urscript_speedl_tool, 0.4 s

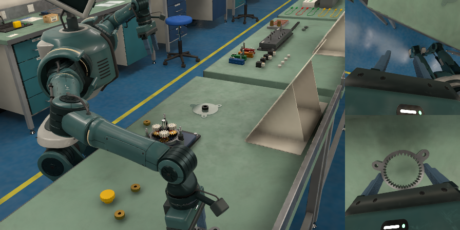R 7 611 552, 11 99 -5, -38 -1 -92, 107. L -121 483 1574, 19 98 -8, -38 0 -93, 61. Base. Camera 669, -3 46 89, 100 6 0

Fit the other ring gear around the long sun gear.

speedl(in_tool([0.008, -0.006, -0.107, 0.02, -0.01, -0.02]), a=5) # right
rq_move(19) # right
speedl(in_tool([0.000, 0.000, 0.000, 0.00, 0.00, 0.00]), a=5) # left
rq_move(113) # left
set_base([0.000, 0.000, 0.000])
